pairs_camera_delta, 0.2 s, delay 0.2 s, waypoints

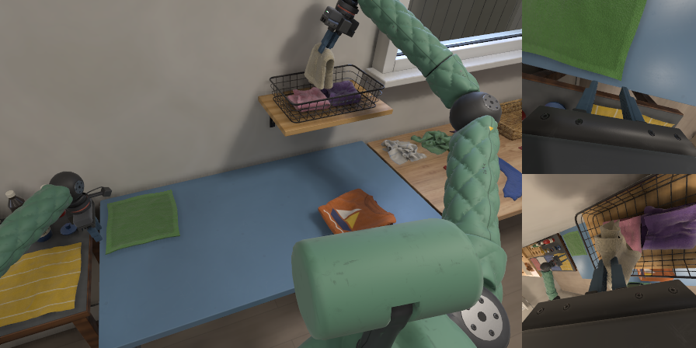R 209 -411 1129, -43 73 53, 87 17 46, 9. L -535 190 1114, 10 74 66, 38 59 -72, 41. Base. Camera 1714, -1 -77 -64

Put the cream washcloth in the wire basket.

R: position x=-5 y=+19 z=+16 rotation rx=+0.8 ry=+0.5 rz=+0.8 grip=-4 | L: position x=+0 y=+1 z=+0 rotation rx=+0.4 ry=-0.6 rz=-0.7 | base forward=+0 left=+0 turn_left=+0.0
